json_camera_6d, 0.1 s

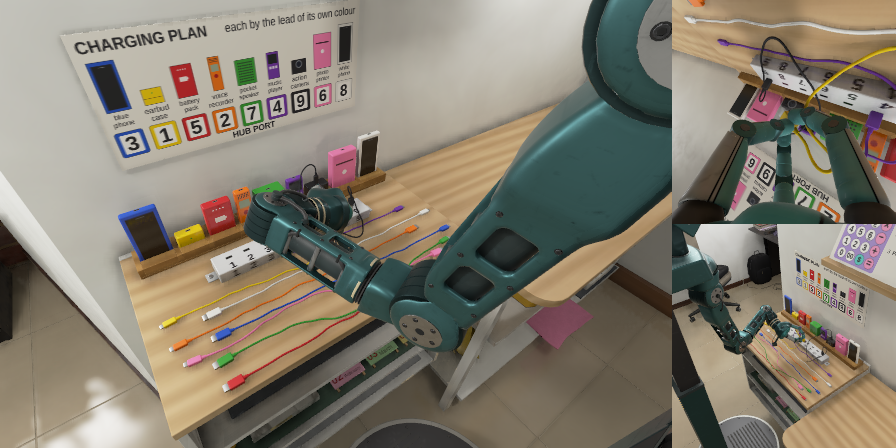R -11 -32 758, 8 -11 99, -100 -1 8, 6, tips 0 5 145, 13 7 152, -13 8 152. Base. Camera 592, 1 -74 -67
{"arm": {"position": [-0.011, -0.032, 0.758], "rotation": [-0.002, 0.994, 0.108, -0.997, -0.011, 0.081], "gripper": 0.006, "thumb": [0.000, 0.005, 0.145], "index": [0.013, 0.007, 0.152], "middle": [-0.013, 0.008, 0.152]}, "base": [0.000, 0.000, 0.000]}

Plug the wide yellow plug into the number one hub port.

{"arm": {"position": [-0.051, -0.021, 0.733], "rotation": [-0.166, 0.983, 0.073, -0.983, -0.159, -0.097], "gripper": 0.025, "thumb": [0.000, 0.015, 0.137], "index": [-0.020, -0.012, 0.125], "middle": [0.020, -0.011, 0.125]}, "base": [0.000, 0.000, 0.000]}
